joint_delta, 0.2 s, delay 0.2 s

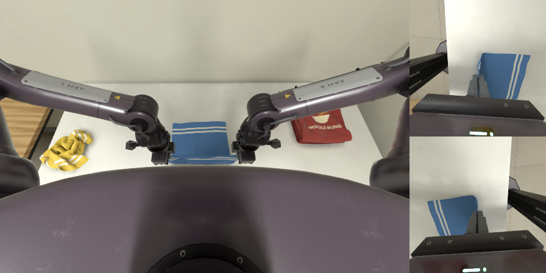R joints 94 37 -125 129 -62 -17 85, 297 -141 1033, 0 0 -100, -100 -1 0, 2. L joints 93 40 -125 129 -62 -19 85, 294 151 1030, 0 0 -100, 100 1 0, 2. Torso joints 944. Base. Head 0 66. Camera 115 0 1631, 40 0 -91, 0 -100 0

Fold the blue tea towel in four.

R483472511410516533432498 L482506498424525519442498 B500500500
